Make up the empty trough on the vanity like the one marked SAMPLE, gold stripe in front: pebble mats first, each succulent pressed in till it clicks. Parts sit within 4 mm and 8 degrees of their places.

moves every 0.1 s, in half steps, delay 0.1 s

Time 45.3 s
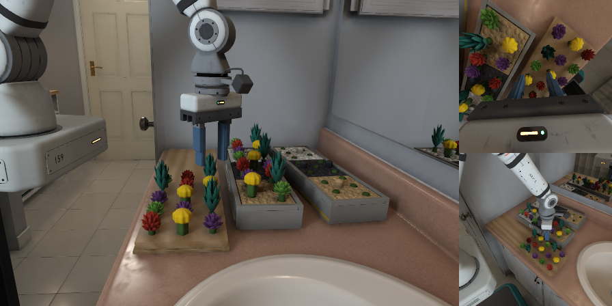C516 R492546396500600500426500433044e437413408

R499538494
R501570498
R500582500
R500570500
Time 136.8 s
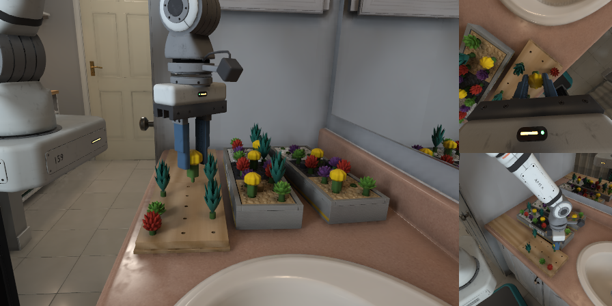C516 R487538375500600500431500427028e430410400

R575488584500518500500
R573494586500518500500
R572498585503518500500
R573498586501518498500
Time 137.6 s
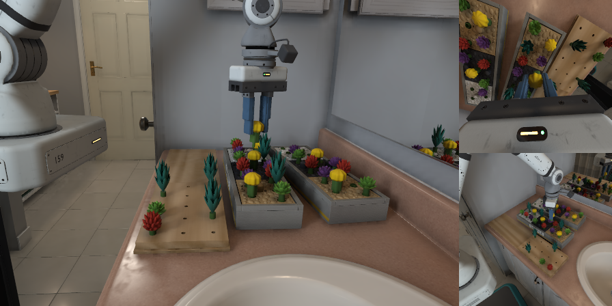C516 R516534411500600500415500448028e444416416

R572498585501518498500
R572498585501518498500
R573496586501518498500
R573496586501520498500
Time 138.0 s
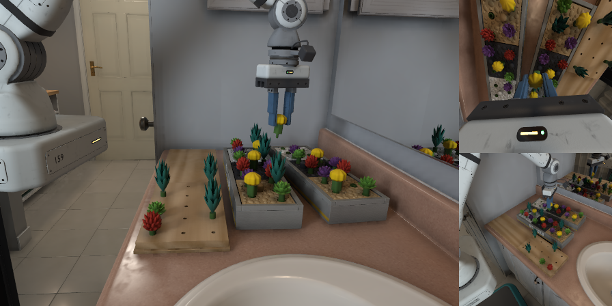C516 R533533432500600500408500461028e455426427

R573498586500520500500
R573500586500518500500
R572512585501516498500
R568524580501516498500
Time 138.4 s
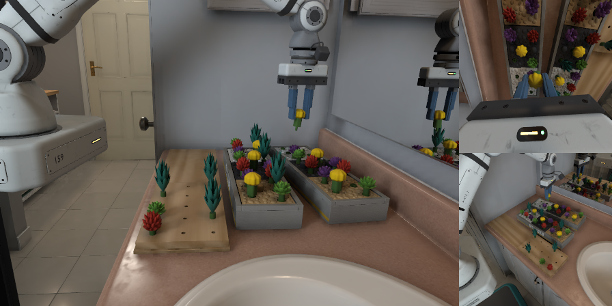C516 R548533451500600499403499474028e465439436

R554546562501514498500
R536560542501510498500
R519558521
R507546510
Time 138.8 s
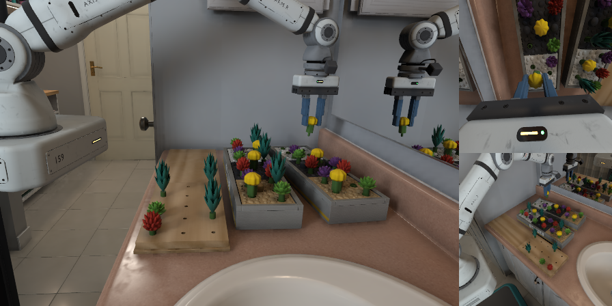C516 R558543463500600500401500483028e473453442

R500526503500500500500
hold
hold
hold
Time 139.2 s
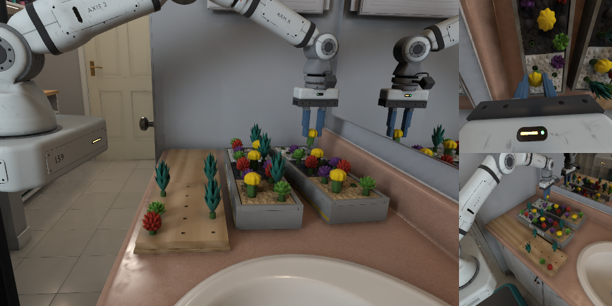C516 R558548464500600500401500483028e474455442

R500500500
R500508500
R500524500
R500532500
R498532499
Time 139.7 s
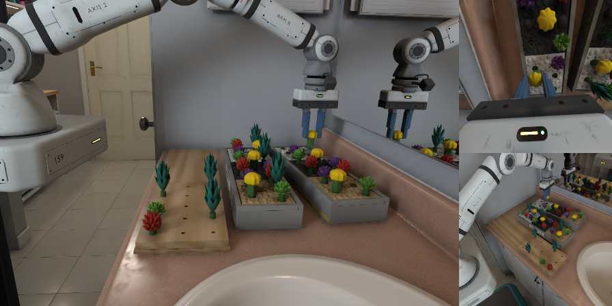C516 R558550464500600500401500483028e474457442

R498520499
hold
hold
R500510500
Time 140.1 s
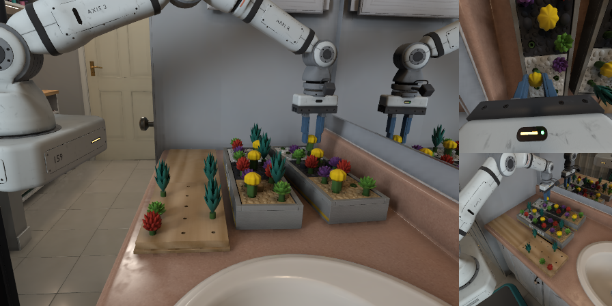C516 R558552464501600500401501483028e475458442

R500504500
R499504502
R498504503
R498510503
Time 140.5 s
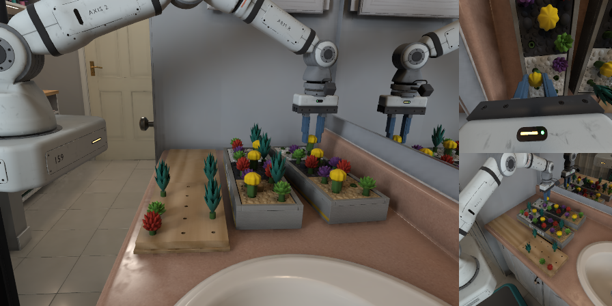C516 R558552464500600500401500483028e475458443

R498516503
R498518503
hold
hold
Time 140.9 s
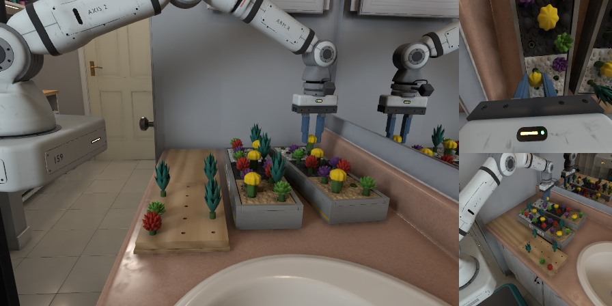C516 R558552464501600499401501483028e475458443

R498510503
R498504503
R498504499
R499504494
R499510494
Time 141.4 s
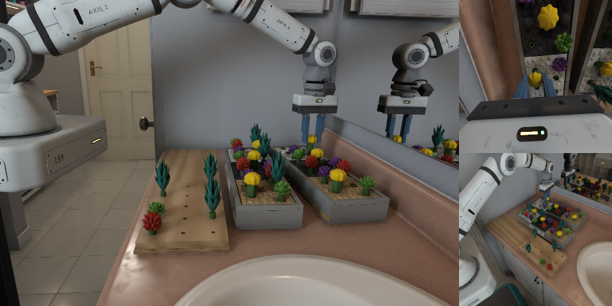C516 R558552464500600500401500483028e475458443

R499516494
R501518496
hold
hold
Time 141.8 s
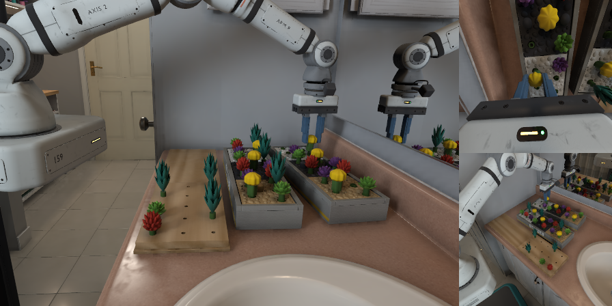C516 R558552464500600501401500483028e475458442

R500510497
R500504497
R501504498
R503504500
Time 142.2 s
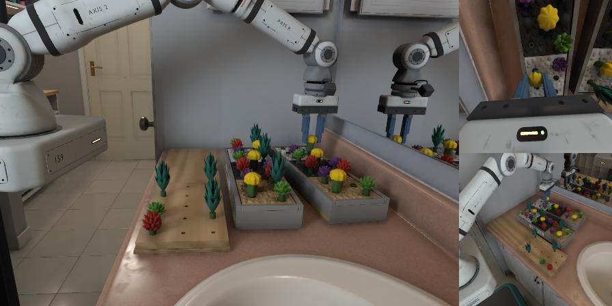C516 R558552464500600501401500483028e475458442

R503510502
R503516502
R502518501
hold
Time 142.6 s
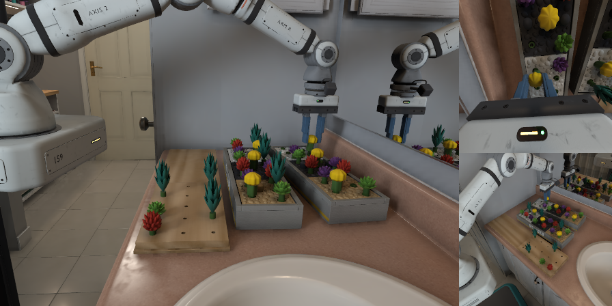C516 R558552464500600500401500483028e475459443

hold
R502510501
R502504501
R497504500
R493504500
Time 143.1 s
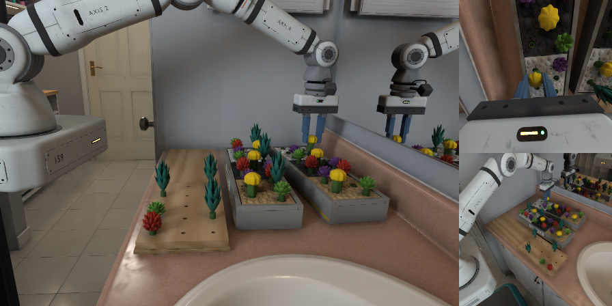C516 R559552464500600500401500483028e475459443

R491510499
R493516500
R494518498
hold
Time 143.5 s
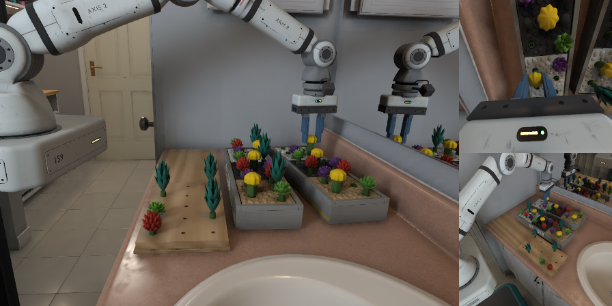C516 R558552464502600500401502483028e474457442

hold
R496510499
R494504501
R496504505
R497504508
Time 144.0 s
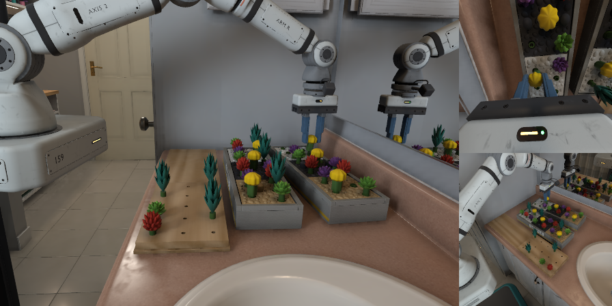C516 R558552464501600500401501483028e474457443

R499510509
R498516506
R499518504
hold
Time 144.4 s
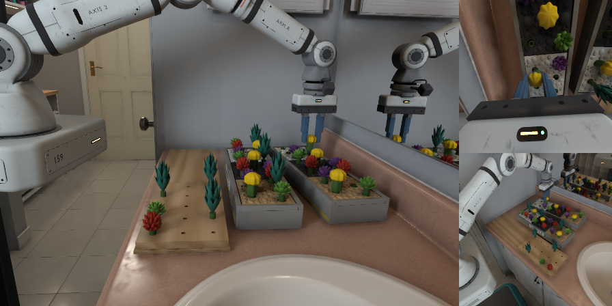C516 R558552464501600499401500483028e475458443

hold
R499510504
R499504502
R499504494
R501504486
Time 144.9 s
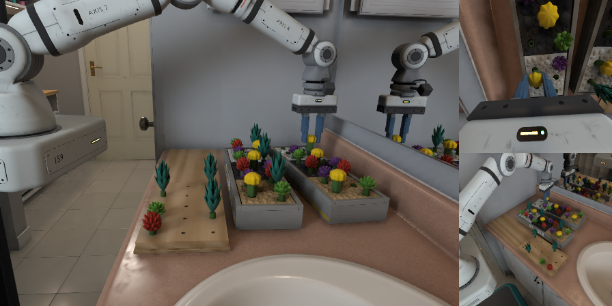C516 R558552464500600499401500483028e475458443

R501510486
R501516491
R501518496
hold
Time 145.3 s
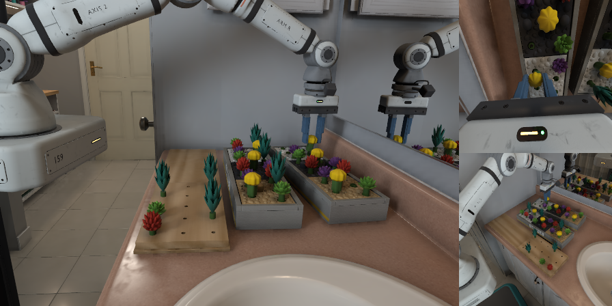C516 R558552463500600501401500483028e475458442

hold
R501510496
R501504496
R500504503
R501504508
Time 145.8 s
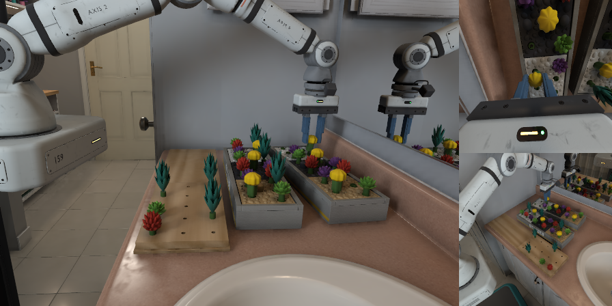C516 R558552463500600501401500483028e475458442

R503510510
R502516507
R502518504
hold
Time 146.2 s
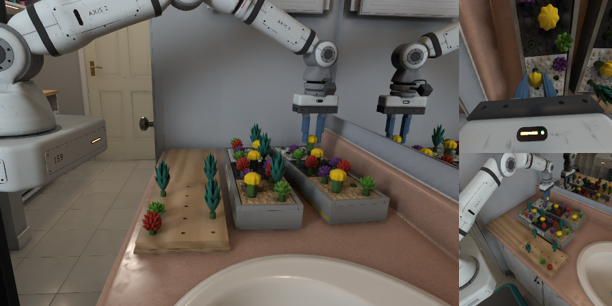C516 R558552464500600499401500483028e475459443

hold
R502510504
R502504504
R503502500
R502504494
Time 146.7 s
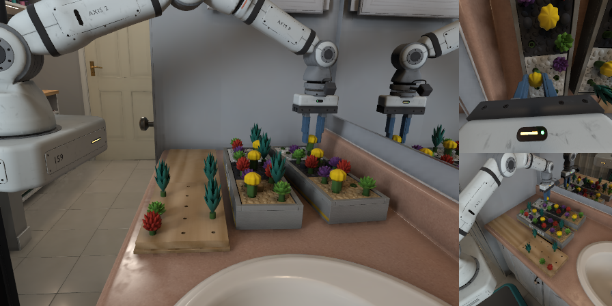C516 R559552464499600499401499483028e475459443

R502510494
R502516494
hold
hold
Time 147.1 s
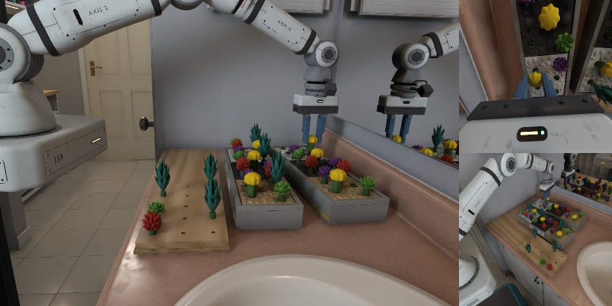C516 R559552464500600501401500483028e475459442

R501510496
R501504496
R496502499
R490504503
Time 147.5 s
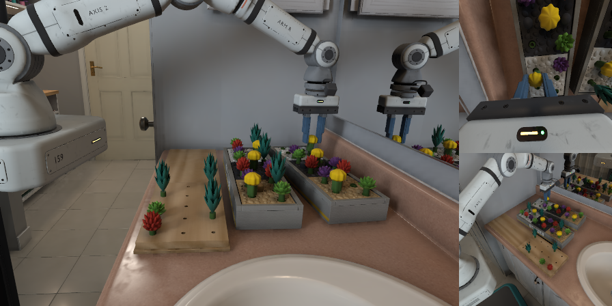C516 R559552464500600501401500483028e475458442

R490510503
R493516502
R493518502
hold
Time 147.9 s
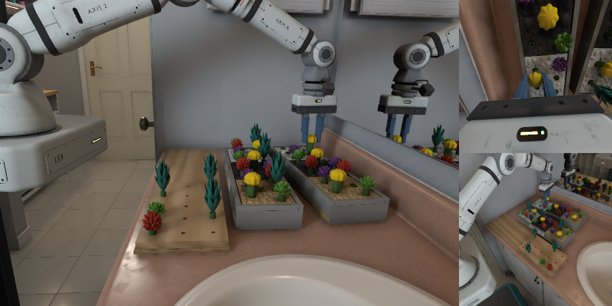C516 R558552464502600500401502483028e474457443

hold
R493510502
R494504501
R494504498
R495504494
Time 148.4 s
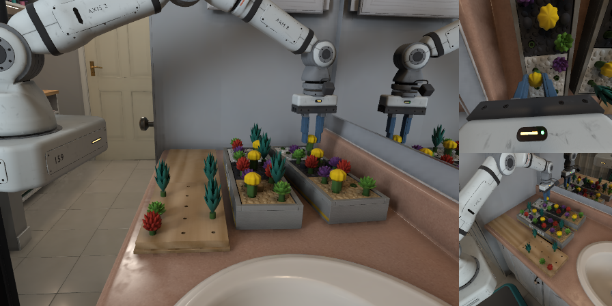C516 R558552464501600500401501483028e474457443

R498510493
R498516493
R498518496
hold
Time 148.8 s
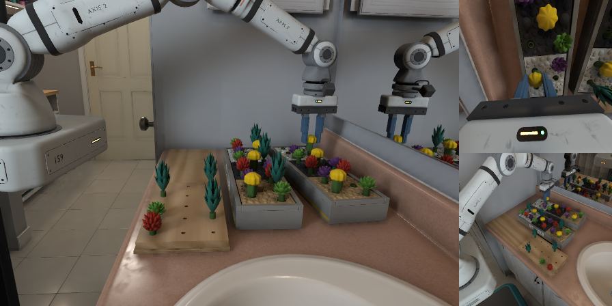C516 R558552464501600501401501483028e475457442

hold
R498506496
R496496495
R496494495
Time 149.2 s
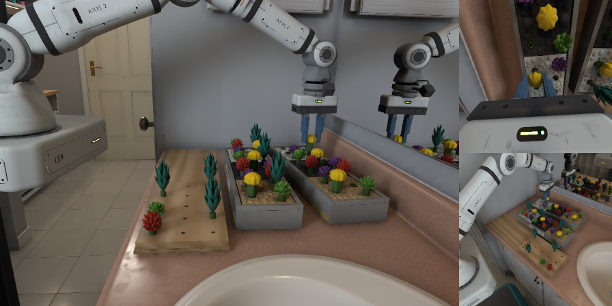C516 R558552464500600501401500483028e474457442

hold
hold
hold
R502496501502500494500
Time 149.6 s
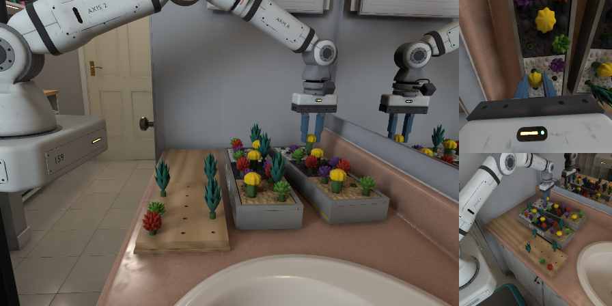C516 R558552463500600500401500483028e474456442

R503494502501500488500
R502492504502500487500
R502494504501500488500
R502498501500500493500
